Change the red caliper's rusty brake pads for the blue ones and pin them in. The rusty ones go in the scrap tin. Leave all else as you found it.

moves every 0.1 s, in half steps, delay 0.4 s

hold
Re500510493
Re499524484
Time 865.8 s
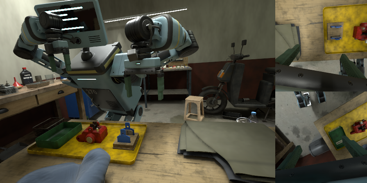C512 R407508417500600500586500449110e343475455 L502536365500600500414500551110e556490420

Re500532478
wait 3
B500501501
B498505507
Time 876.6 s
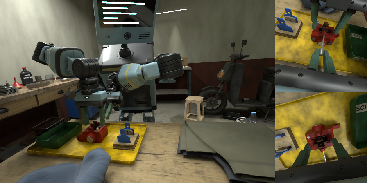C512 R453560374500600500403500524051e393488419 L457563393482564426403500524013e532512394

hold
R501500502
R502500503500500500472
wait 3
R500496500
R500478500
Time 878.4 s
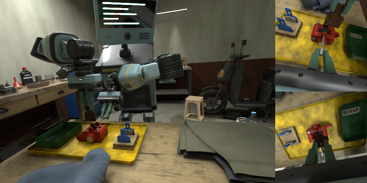C512 R447543374499600495403500523017e388483424 L457563393482564425403500524013e532512394

R457522505465500509500e449530532
R459522504465500509500e455528530
R462522504465500509500
R463522506465500509500
R465520505467498508500
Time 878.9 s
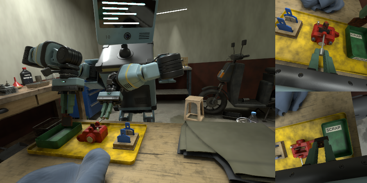C512 R427547374492594466403500524017e367491434 L457563393482564426403500524013e532512394

R472514505475500505500
R481510504481500504500
R491504501
hold
R500500500
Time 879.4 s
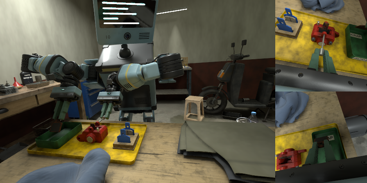C512 R416553375485577438403500524017e356498442 L457563393482564426403500524013e532512394

hold
R500502500
R500512500
R499524498
R499532498
R500532500e504508492
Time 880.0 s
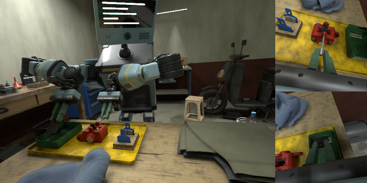C512 R414554376483571431403500524017e354501444 L457563393482564426403500524013e532512394

R500528500
R501524502
R501514502
R500506500500500500511
hold
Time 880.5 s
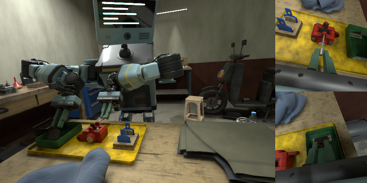C512 R414561375483571432403500524017e354504443 L457563393482564426403500524013e532512394

hold
hold
R500496500
R502478499
R506458498504502499500
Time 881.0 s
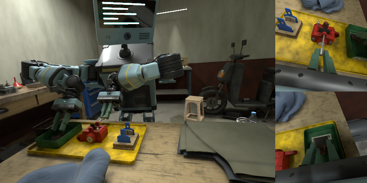C512 R414564375483571432403500524028e355505442 L457563393482564426403500524013e532512394

R518454498517502496500
R528462495530500494500
R533474495536500492500e530464477
R535482495535500491500e535468474
R537486497535500491500
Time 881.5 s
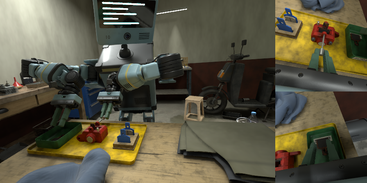C512 R415558375483573434403500524028e355503442 L457563393482564426403500524013e532512394

R538488496535500491500
R543490495535500491500
R547490497535500491500
R559490494535500491500
R572492492533500492500
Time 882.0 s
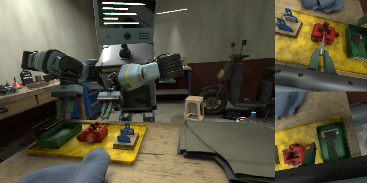C512 R424552374490592461403500524028e363494436 L457563393482564426403500524013e532512394

R584502491527500494500
R586510492518500495500e579502456
R562528494511500498500e556510469
R531540496504500499500
R511546498
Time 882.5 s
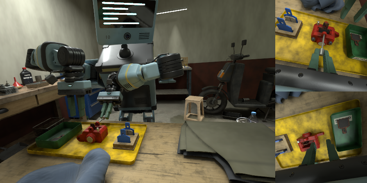C512 R441549372498600492403500524028e378494424 L457563393482564426403500524013e532512394

R502540499
R500524500
hold
hold
hold
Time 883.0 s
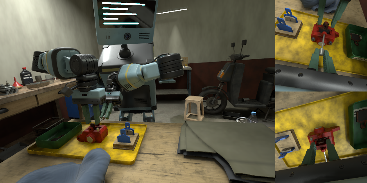C512 R452559371500600500403500524028e390499416 L457563393482564426403500524013e532512394

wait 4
R497500499500500500472
hold
R500500500
hold
R500488500
R500468500
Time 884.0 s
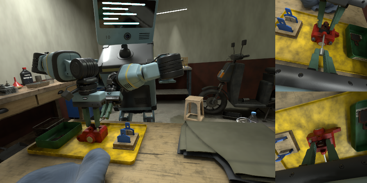C512 R452560371500600500403500524020e390499416 L457563393482564426403500524013e532512394

R500448500
R503434501
R487436502498500501500
R462448504492500503500
R436470505483500504500
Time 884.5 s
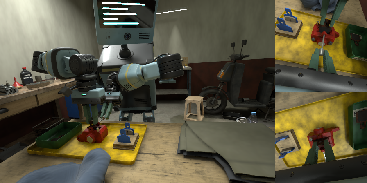C512 R452555371500600500403500524017e390498416 L457563393482564426403500524013e532512394

R414492508476500504500e422488549
R412510509471500508500e418496554
R426518509467500508500e430502550
R441522506465500509500e441508545
R453522505465500509500e452508540
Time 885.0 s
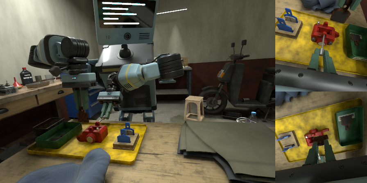C512 R442542372498600490403500524017e384491422 L457563393482564426403500524013e532512394

R459522504467500508500
R462522504467500508500
R463522506465500509500
R463522506465500509500
R467518505471500508500
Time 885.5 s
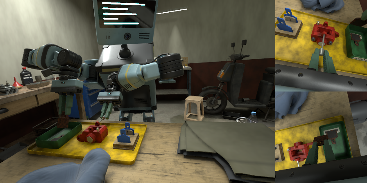C512 R424548374490591460403500524017e366492435 L457563393482564426403500524013e532512394

R476512504479500505500
R487508502485500503500e488510511
Re499498503
hold
hold
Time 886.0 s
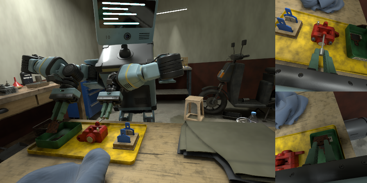C512 R415553375484574435403500524017e356498443 L457563393482564426403500524013e532512394

hold
R500510500
R500524500
R501532502
R501530502
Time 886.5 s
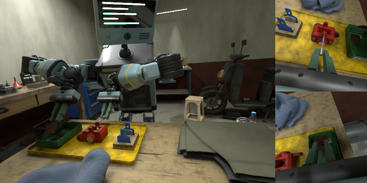C512 R414554375483571431403500524017e355499444 L457563393482564426403500524013e532512394

R500528500
R500524500
R500514500
R500504500500500500511
hold
